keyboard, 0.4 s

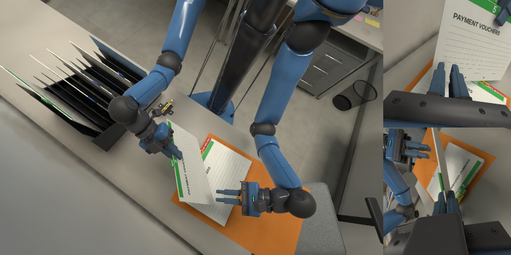R 13 564 125, 67 62 -40, -74 60 -30, 6. L 162 595 2, -83 55 8, 8 -3 100, 13. Base. Camera 760, 10 92 37, 99 -11 0

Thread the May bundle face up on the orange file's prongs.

R> d27 f17 w6 i3 e11 l13 x6 L> d41 f28 w4 k3 q9 l8
